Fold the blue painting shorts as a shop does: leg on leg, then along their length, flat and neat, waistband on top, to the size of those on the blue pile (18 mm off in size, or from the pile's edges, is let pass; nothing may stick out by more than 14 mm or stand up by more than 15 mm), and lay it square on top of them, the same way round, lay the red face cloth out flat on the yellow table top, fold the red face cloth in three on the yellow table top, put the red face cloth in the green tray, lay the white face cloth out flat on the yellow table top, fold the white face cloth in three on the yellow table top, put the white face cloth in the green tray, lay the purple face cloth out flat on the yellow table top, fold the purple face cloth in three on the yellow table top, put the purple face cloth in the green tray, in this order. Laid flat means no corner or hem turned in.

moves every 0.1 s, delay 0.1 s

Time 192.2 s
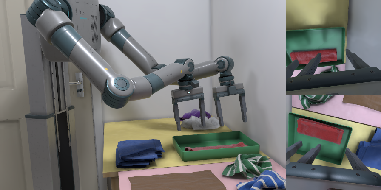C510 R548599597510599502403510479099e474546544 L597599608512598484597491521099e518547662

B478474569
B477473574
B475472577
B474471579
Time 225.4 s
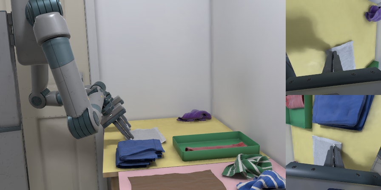C510 R482620630556582511418557492004e443573539 L477620683557582505582443508004e356574695

L497503499
hold
hold
hold
hold
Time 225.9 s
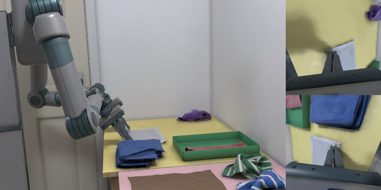C510 R480622630557582511418557493004e442574539 L476622683557582505582443508004e354574695

hold
R498494499499500500500 L497495499
R496489498499500501500 L495490499500500501500e498500498
R492484498499500502500 L490484499
R489482497 L487482498500500502500
R485486497500500502500 L483486498
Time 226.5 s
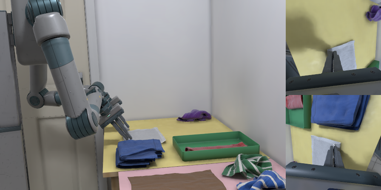C510 R480619630556582510418556492004e442574539 L474619683556582505582443508004e353574695

R482492497 L480492498500500502500
R480498497e493502500 L477498497
R478501496 L475501497
R478504496 L476503496
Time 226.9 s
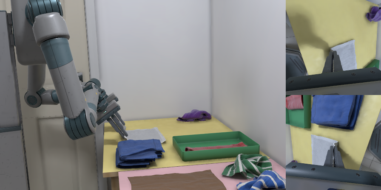C510 R474616629554583510417555492004e440574539 L468616682555584505583445508004e349573696

R479506496 L478506497501500499500
R482510497500500499500 L480510497501500498500
R485514497500500498500 L482514498501500497500
R488515497500500497500 L485514498
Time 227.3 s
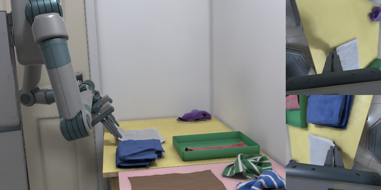C510 R467618628554583510417555492004e436575538 L461618682555583505583445507004e341570696

R491513498 L489512498500500498500
L493508498
R497504499
hold
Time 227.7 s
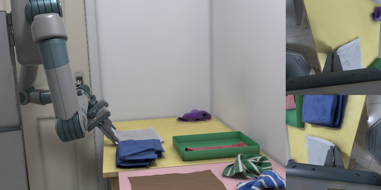C510 R464622628557582510418557492004e433576537 L456623681557582505582443507004e335568695

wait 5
R500500499
hold
hold
hold
R500498500498502499510 L500498500500500500508
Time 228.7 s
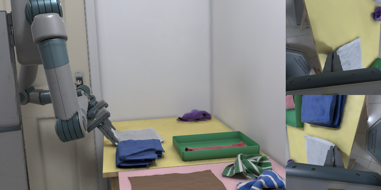C510 R464623628556582510418557492004e433576537 L456623681557582505582443507004e335568695

R499497500496503499516 L500497500500500500515
R498496500 L499496500
R497496499498502499506 L497496499500500500506
R495495499 L495495499e494499496
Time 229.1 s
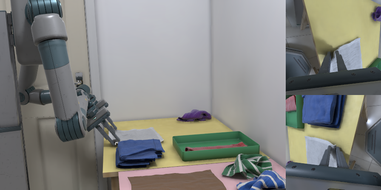C510 R464622628557582506419557492026e432576540 L456622681557582505582443507025e335568695

R493494499500501500506 L493495498500500500507e493498496
R491493498 L490493498
R488491498500500500508 L488492498500500500507
R486488498 L486488498
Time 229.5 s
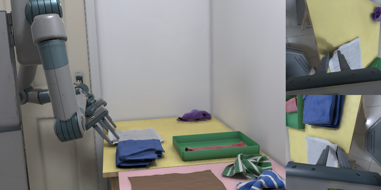C510 R462621628557582505418557493040e430576541 L454620681557582505582443507039e333568694

R487484498500500500511 L487485498500500500512
R502480500500500504500 L501480500500500503500
R519477503499500508512e521498511 L518476504499500507512
R533476506499500511500 L531475506499500511500
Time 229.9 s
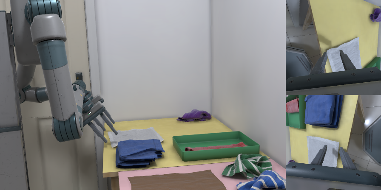C510 R459615627556583505417556493062e429577541 L452615681556583505582444508063e330566695

R539477508499500512512 L536477507499500513511
R539479508499500512500 L537479506499500513500
R538480507499500512511 L536480506499500513512e577513504
R537483506498500512500 L535482506498500512500e576509503
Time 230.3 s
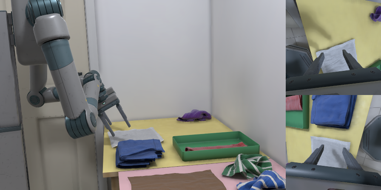C510 R472608630543590504410544492086e439575546 L464608683543590504590456508086e352573698

R537485507498500512512 L535485506498500512512e574504502
R538488507498500512500 L535488506498500512500
R538490508499500512511 L536490507499500512511
R538493507499500512500 L536492507499500512500
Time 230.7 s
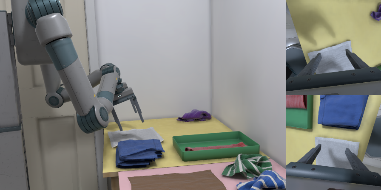C510 R485603632530595502405530491109e450573553 L476604685530595503595470509109e377575699

R535494506499500511500 L533494506499500512500
R524496504500500508500 L523496503
R512497502
L502498500500500501500
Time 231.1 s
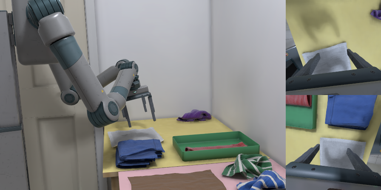C510 R496602634518598502402518491109e459569558 L487602687518598502598482509109e398572699

hold
hold
hold
hold
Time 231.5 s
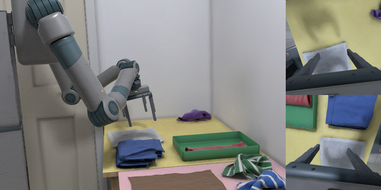C510 R496602634518598502402518491109e460568559 L486602687518598502598482509109e399572699

L500500499
R500500500 L500500499
L500500499
hold
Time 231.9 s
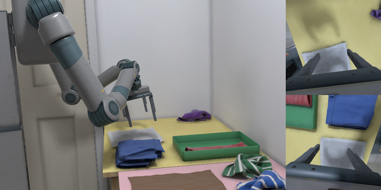C510 R497602634518598502402518491109e460568559 L487602687518598502598482509109e399572699

L500499500
hold
hold
hold
R499499499
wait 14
R506500500500500501495 L506500500500500501495
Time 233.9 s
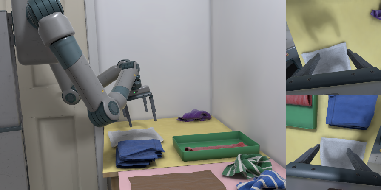C510 R497602634518598502402518491109e460568559 L487602687518598502598482509109e399572699

R513502501499499501483 L513502501500499501483
R523505502499499502500 L523505502500498502500
R529508503499498503488 L529508503499498503488e530493493
R531510502500498504500 L532510503499498504500
